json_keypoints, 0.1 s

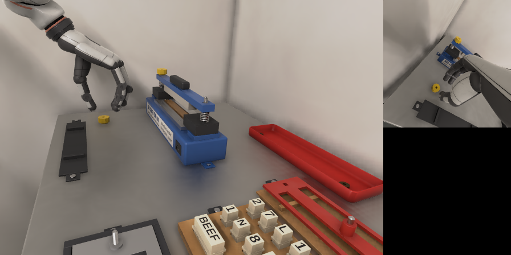R 539 207 64, -1 0 -100, 94 -35 -1, 38, tips 21 37 177, 30 96 178, 5 96 178, -18 97 172, -39 99 155. Base. Camera 270 -430 266, 64 67 -38, 73 -68 5
{"arm": {"points": [540.0, 206.3, 183.9, 512.1, 216.6, 64.1, 566.1, 196.5, 63.7], "thumb": [21.0, 37.1, 176.7], "index": [30.1, 96.0, 177.8], "middle": [5.3, 96.1, 178.1], "ring": [-18.2, 96.7, 172.4], "little": [-39.5, 99.4, 154.8]}, "base": [0.0, 0.0, 0.000]}

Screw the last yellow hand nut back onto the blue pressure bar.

{"arm": {"points": [540.7, 209.9, 181.6, 513.0, 220.2, 61.8, 566.9, 200.1, 61.4], "thumb": [21.2, 37.1, 176.7], "index": [30.0, 95.6, 177.8], "middle": [5.3, 95.4, 178.2], "ring": [-18.1, 96.2, 172.4], "little": [-39.5, 99.6, 154.8]}}
